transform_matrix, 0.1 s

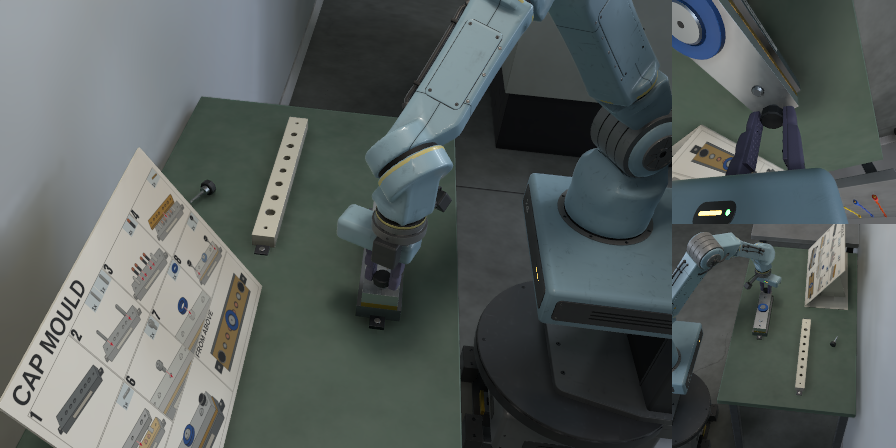R 439 341 73, 0 0 -100, -93 37 0, 24. Camera 470 983 724, 6 -75 -66, -99 -12 5
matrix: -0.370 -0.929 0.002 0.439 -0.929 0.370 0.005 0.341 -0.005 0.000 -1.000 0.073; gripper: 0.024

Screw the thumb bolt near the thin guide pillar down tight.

matrix: -0.762 -0.647 0.004 0.442 -0.647 0.762 0.003 0.345 -0.006 0.000 -1.000 0.072; gripper: 0.000
